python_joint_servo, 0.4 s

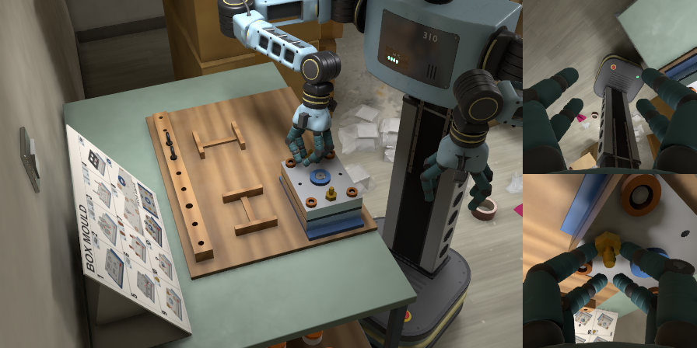R joints 89 43 -91 129 -108 84 172, 404 -84 115, 28 8 -96, -10 99 5, 19, tips 18 -19 131, 19 17 130, -19 11 129, -19 -11 129. L joints 111 66 -90 111 -75 105 -20, 421 278 247, -1 0 -100, 39 -92 0, 61, tips 19 39 131, 19 -39 131, -19 -38 131, -19 38 131. Torso joints 727. Base. Camera 1219 568 1037, -52 -51 -68, -68 73 -4
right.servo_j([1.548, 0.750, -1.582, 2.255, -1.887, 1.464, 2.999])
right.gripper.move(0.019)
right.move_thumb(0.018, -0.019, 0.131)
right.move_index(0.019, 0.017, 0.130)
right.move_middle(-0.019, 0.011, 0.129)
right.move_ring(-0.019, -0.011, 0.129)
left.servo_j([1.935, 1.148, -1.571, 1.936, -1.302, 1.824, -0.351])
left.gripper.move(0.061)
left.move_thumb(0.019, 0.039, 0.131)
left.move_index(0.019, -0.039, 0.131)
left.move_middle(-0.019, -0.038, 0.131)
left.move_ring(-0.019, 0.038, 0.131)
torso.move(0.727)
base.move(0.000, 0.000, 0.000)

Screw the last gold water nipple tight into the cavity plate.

right.servo_j([1.379, 0.751, -1.430, 2.259, -1.967, 1.575, 3.013])
right.gripper.move(0.004)
right.move_thumb(0.018, -0.006, 0.127)
right.move_index(0.018, 0.004, 0.126)
right.move_middle(-0.019, 0.003, 0.125)
right.move_ring(-0.019, -0.003, 0.126)
left.servo_j([1.937, 1.147, -1.576, 1.935, -1.302, 1.823, -0.351])
base.move(0.000, 0.000, 0.001)
